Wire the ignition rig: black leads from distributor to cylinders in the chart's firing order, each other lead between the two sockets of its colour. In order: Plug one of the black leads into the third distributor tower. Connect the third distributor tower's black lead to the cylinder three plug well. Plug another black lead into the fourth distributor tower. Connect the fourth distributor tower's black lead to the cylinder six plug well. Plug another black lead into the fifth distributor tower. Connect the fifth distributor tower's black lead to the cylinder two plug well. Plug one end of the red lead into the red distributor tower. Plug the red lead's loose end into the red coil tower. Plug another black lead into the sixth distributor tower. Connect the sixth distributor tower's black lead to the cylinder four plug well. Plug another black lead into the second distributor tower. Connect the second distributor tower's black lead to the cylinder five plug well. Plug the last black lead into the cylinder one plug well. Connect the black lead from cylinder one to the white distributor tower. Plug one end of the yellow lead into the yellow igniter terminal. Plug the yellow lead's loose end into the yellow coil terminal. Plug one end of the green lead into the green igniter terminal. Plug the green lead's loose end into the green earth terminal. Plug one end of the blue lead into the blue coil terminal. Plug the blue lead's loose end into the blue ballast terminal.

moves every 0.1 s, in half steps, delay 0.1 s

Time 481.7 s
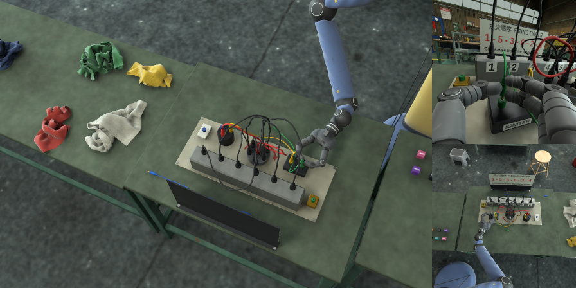C562 R556916446431511429428495569004t500485659i515511660m485512660e587851597

Rt500504498i500497499m500496499
hold
Rt500505497i500496498m500495498
R503498501t500506497
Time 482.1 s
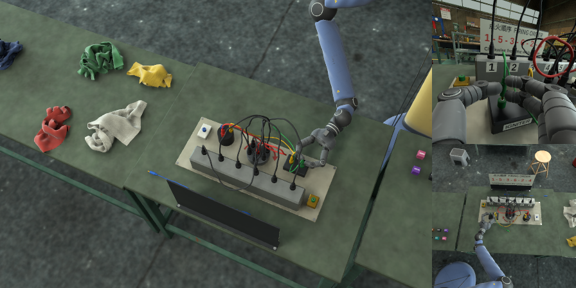C562 R556916446431511429428495569003t500485659i515511660m485512661e587851597

Ri500495497m500494497
R504500500t500507496
R504502500
R503504501
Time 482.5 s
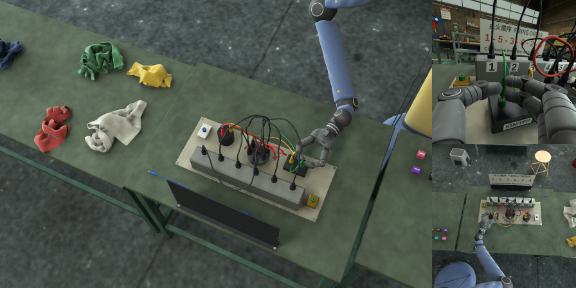C562 R556917446431511429428495569003t500485659i515511660m485512661e587852597

R502504499t500508495i500494496m500492496
R502504499
R503506501t500509495i500493496
R503496501
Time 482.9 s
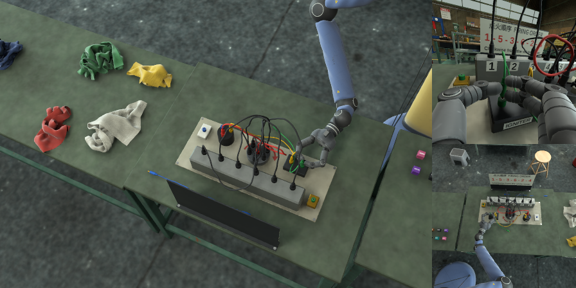C562 R556917446431511429428495569003t500485659i515511660m485512660e588852597

hold
R502496499
hold
hold
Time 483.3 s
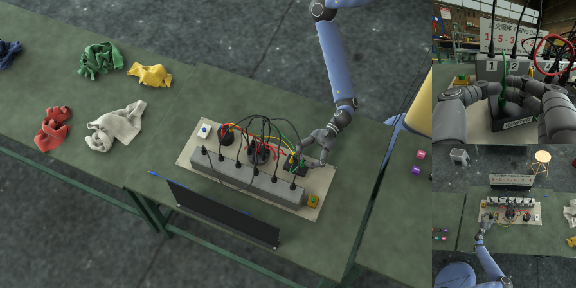C562 R556917446431511429428495569003t500485659i515511660m485512660e588852597

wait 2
Rt500505497i500498498m500496497
Rt500499499i500503499m500502499
Rt500497500i500506500m500505500
Rt500496500i500506500m500505500
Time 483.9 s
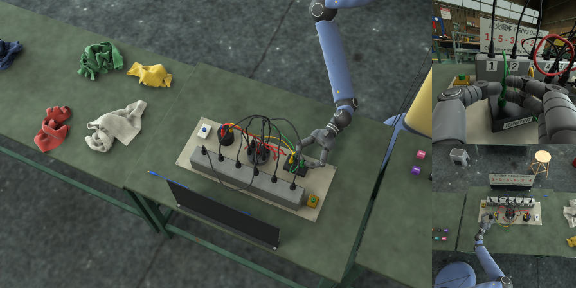C562 R556917446431511429428495569006t500485658i515513659m485513660e588852597

Ri500506501
hold
hold
hold
R502494499
